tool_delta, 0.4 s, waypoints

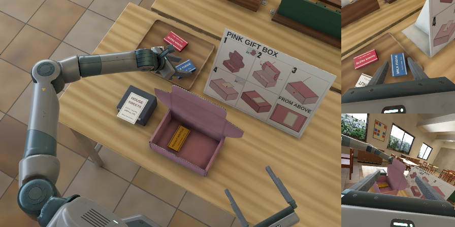R 201 1182 287, -45 7 89, 88 -16 45, 128. L 14 1449 836, 55 77 33, 51 0 -86, 69. Base. Camera 1486, -2 92 40, 100 3 0

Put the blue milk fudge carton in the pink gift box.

R500500500500500500500 L494501510500500500500
